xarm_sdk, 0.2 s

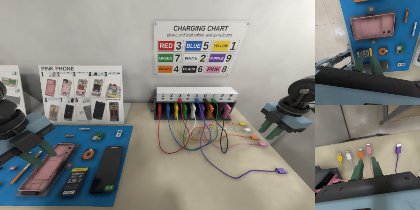R 491 -450 70, -1 0 -100, -100 -6 1, 25. L 364 320 127, 0 0 -100, 94 -34 0, 21. Base. Head 0 37. Camera 217 0 426, 80 0 -61, 0 -100 0
right.set_servo_cartesian([491.0, -450.2, 70.0, 179.5, -0.1, -86.3])
right.set_gripper_position(191)
left.set_servo_cartesian([363.8, 319.8, 126.8, -179.8, 0.1, 70.0])
left.set_gripper_position(160)
base.move(0.0, 0.0, 0.0)
head.move(0.0, 37.3)

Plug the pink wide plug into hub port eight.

right.set_servo_cartesian([482.9, -463.0, 46.3, 179.2, -0.4, -91.0])
left.set_servo_cartesian([363.8, 319.9, 126.5, -179.7, 0.0, 70.0])
base.move(0.2, 0.0, 0.0)
